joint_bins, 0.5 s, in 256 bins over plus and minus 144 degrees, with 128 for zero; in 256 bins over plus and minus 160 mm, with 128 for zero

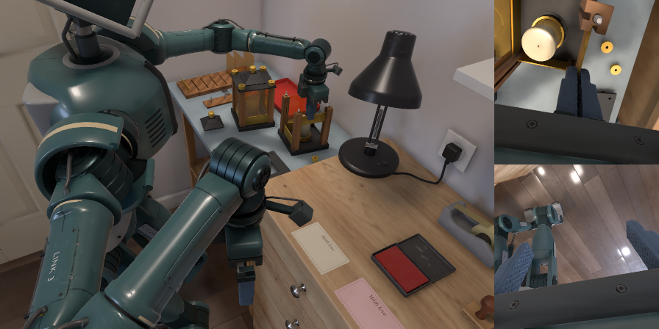R joints 111 92 -86 135 -73 108 -134, 269 -349 1075, 0 -1 -100, 0 -100 1, 110. L joints 76 40 -76 76 78 -92 44, 554 261 926, 1 0 -100, 17 -98 0, 2. Torso joints 408. Base. Camera 236 -692 1597, 9 74 -67, 99 -13 0

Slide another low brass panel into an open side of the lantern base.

128 128 128 128 128 128 128 255 123 126 125 125 125 136 127 0 129 128 128 128
